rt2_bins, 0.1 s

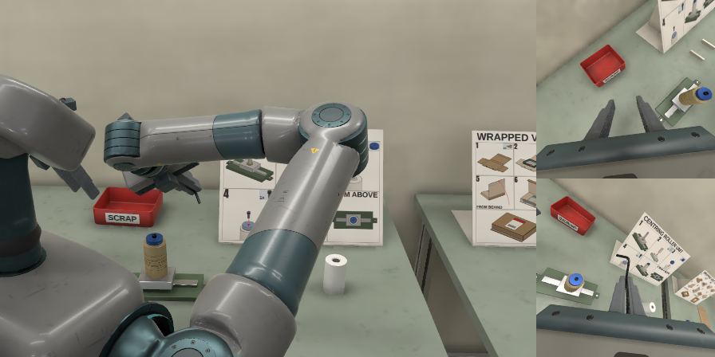R 567 131 1085, 77 7 -63, 48 -72 50, 4. L 547 424 1008, 48 -5 -88, -9 -100 0, 50. Base. Camera -300 -517 1625, 79 43 -43, 49 -87 3

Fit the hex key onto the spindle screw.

0 122 132 120 105 122 141 255 128 128 128 128 128 128 155 128 128 128
